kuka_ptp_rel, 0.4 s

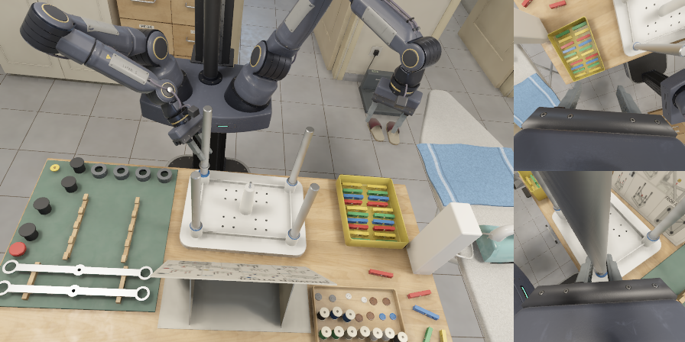R joints 22 47 49 141 -138 29 83, 347 13 170, 36 58 -73, 85 -52 0, 24. L joints 11 7 -24 79 -13 83 -61, 358 500 381, 0 0 -100, -44 -90 0, 66. Torso joints 581. Base. Camera 1086 65 1061, -61 10 -79, 0 99 13

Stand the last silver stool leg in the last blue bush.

R: PTP_REL {A1 2.95, A2 2.84, A3 0.78, A4 0.90, A5 -4.35, A6 1.80, A7 0.65}
R: GRIP(9.6)
L: PTP_REL {A1 0.02, A2 0.01, A3 -0.01, A4 0.03, A5 0.02, A6 -0.05, A7 -0.02}
